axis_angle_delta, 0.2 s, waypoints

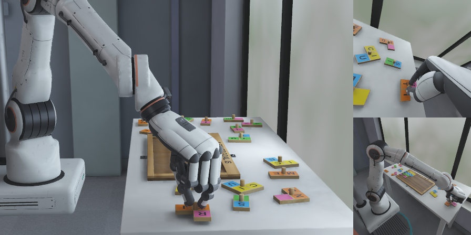R 486 -429 40, 0 0 -100, 86 -50 0, 0, tips 21 53 176, 23 81 178, 9 61 101, -14 57 90, -30 56 81. Base. Camera 384 -1474 448, 6 97 -22, 100 -6 0

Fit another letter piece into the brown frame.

position: 0.0 0.3 2.2; rotation: 0.06 0.04 1.00 0.5; thumb: 0.0 0.6 -0.1; index: 0.1 -0.4 -0.1; middle: 0.0 0.0 -0.4; ring: 0.0 0.0 -0.4; little: 0.1 0.1 -0.2
base: 0.0 0.0 0.0
